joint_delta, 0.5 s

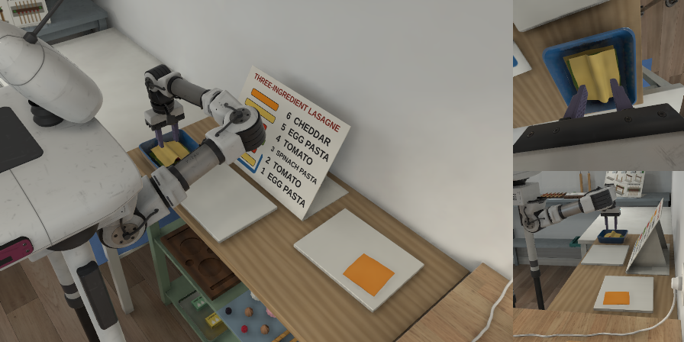R joints 9 106 -88 110 -74 86 12, 559 341 929, 1 1 -100, -100 4 -1, 42. Torso joints 583. Camera 10 -772 1848, 48 59 -65, 78 -63 0

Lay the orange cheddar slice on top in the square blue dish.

R690496565600521530413512
